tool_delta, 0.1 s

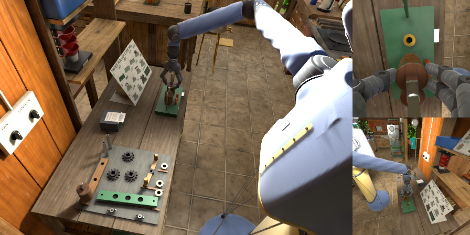R 35 957 1212, 0 100 -3, 95 -1 -30, 47, tips 0 -36 176, 15 33 178, -15 35 178. Base. Camera 1116, 5 73 69, 100 -7 0

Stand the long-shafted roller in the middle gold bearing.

R499500499500500501485t500528491i500478494m500477494 B500500500
